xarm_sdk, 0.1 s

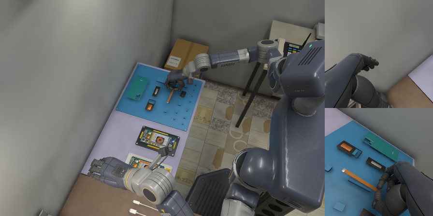R 529 -209 847, -3 14 -99, 98 17 0, 0, tips 18 36 106, 19 54 107, 7 45 64, -10 42 58, -22 41 52. L 453 389 1158, 26 0 -97, -97 0 -26, 96, tips 15 12 123, 21 -106 124, 4 -106 125, -12 -107 122, -28 -104 102. Base. Camera 195 613 2029, 23 -50 -84, -88 -48 4
right.set_servo_cartesian([529.2, -208.7, 846.6, -179.9, -8.2, 100.0])
right.set_gripper_position(0)
right.move_thumb(17.8, 35.7, 106.0)
right.move_index(19.4, 53.9, 107.5)
right.move_middle(6.6, 44.5, 64.0)
right.move_ring(-10.4, 41.8, 57.6)
right.move_little(-21.6, 41.0, 52.2)
left.set_servo_cartesian([452.5, 389.0, 1157.6, -165.1, 0.0, -90.1])
left.set_gripper_position(850)
left.move_thumb(15.1, 12.0, 123.1)
left.move_index(21.1, -105.7, 124.2)
left.move_middle(4.0, -106.2, 125.3)
left.move_ring(-12.5, -106.9, 121.5)
left.move_little(-28.1, -104.4, 102.2)
base.move(0.0, 0.0, 0.0)

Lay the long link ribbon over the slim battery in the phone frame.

right.set_servo_cartesian([528.1, -199.0, 850.0, -179.9, -7.5, 103.5])
right.move_thumb(18.4, 39.4, 104.2)
right.move_index(19.9, 50.5, 105.7)
right.move_middle(6.6, 44.6, 64.0)
right.move_ring(-10.6, 42.0, 57.4)
right.move_little(-21.2, 41.0, 52.0)
left.set_servo_cartesian([452.5, 388.9, 1157.6, -165.1, 0.0, -90.1])
base.move(0.1, 0.1, 0.0)
